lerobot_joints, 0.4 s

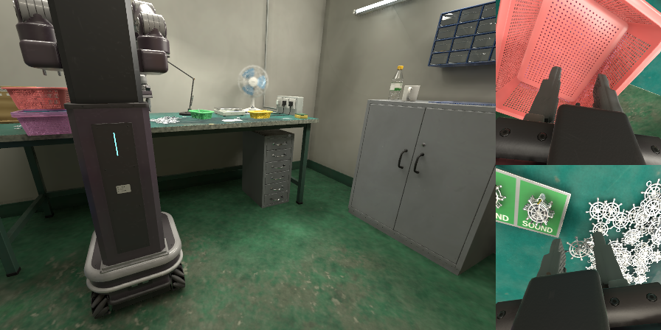R joints -6 59 20 78 -4 25 -19, 492 -147 818, -3 -3 -100, 48 -88 1, 37. L joints 12 11 18 129 0 22 0, 326 244 1014, -1 0 -100, 20 -98 0, 42. Torso joints 776. Base. Camera -1108 -65 963, 84 -43 -32, -45 -89 2
{"right_j1.pos": -6.4, "right_j2.pos": 59.2, "right_j3.pos": 19.8, "right_j4.pos": 77.5, "right_j5.pos": -3.7, "right_j6.pos": 25.1, "right_j7.pos": -18.7, "right_grip.pos": 39, "left_j1.pos": 11.8, "left_j2.pos": 11.3, "left_j3.pos": 18.1, "left_j4.pos": 128.7, "left_j5.pos": -0.2, "left_j6.pos": 22.4, "left_j7.pos": -0.4, "left_grip.pos": 45, "t1.pos": 776.0, "forward.pos": 0.0, "left.pos": 0.0, "turn_left.pos": 0.0}

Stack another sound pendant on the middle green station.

{"right_j1.pos": -15.3, "right_j2.pos": 62.3, "right_j3.pos": 17.5, "right_j4.pos": 72.8, "right_j5.pos": -1.0, "right_j6.pos": 28.0, "right_j7.pos": -50.1, "right_grip.pos": 34, "left_j1.pos": 11.8, "left_j2.pos": 11.3, "left_j3.pos": 18.1, "left_j4.pos": 128.7, "left_j5.pos": -0.1, "left_j6.pos": 22.4, "left_j7.pos": -0.4, "left_grip.pos": 45, "t1.pos": 776.1, "forward.pos": -0.1, "left.pos": -0.2, "turn_left.pos": 0.0}
